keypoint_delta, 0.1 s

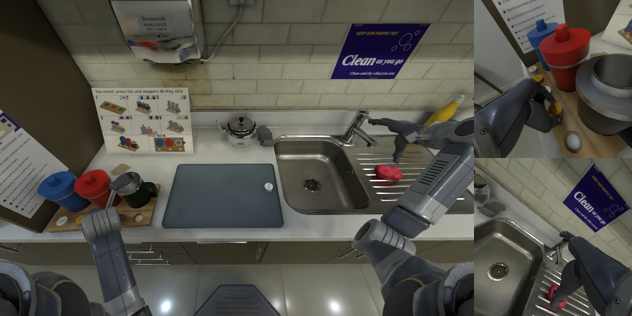R 483 428 429, 0 98 21, -1 -21 98, 96, tips -12 -11 117, 26 138 102, 4 140 113, -16 134 108, -36 121 88. L -426 613 260, 3 94 35, 99 1 -10, 14, tips 17 -26 124, 16 -66 125, 7 -45 63, -10 -42 56, -22 -42 51. Base. Head 0 49. Camera 651, 0 75 66, 100 0 0

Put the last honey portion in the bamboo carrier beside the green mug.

R500500500i500501499m499500500r500499500l500500500 L501501500504500499495500500t500502500i500499500m500500500r500500500l500500500 B500500500
